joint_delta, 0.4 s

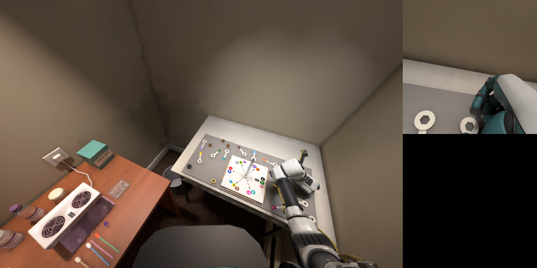R joints 10 25 70 -19 -85 135, 388 -564 806, 33 -26 -91, -64 -77 0, 21, tips 16 21 107, 17 72 107, 6 43 74, -10 40 66, -21 39 60. Torso joints 411. Base. Camera 76 -7 1516, 70 -1 -71, -2 -100 0

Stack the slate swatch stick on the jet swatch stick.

R503493478492518508501t499500500i500500500m500500500l499500500 B500500500
